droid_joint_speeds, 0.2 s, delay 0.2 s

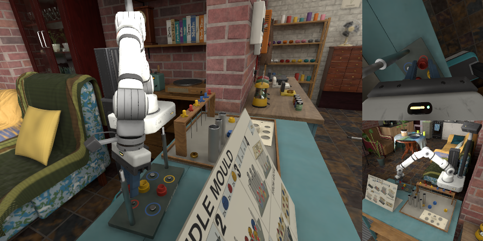R joints 57 44 81 -11 49 61, 386 -567 75, -7 -17 -98, -93 36 1, 29. Torso joints 502. Base. Camera 667 -841 416, -38 84 -39, 92 40 -5

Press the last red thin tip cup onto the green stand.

[0.00, 0.01, -0.01, 0.00, -0.01, 0.00, 1.00, -0.001, 0.000, 0.000, 0.00]
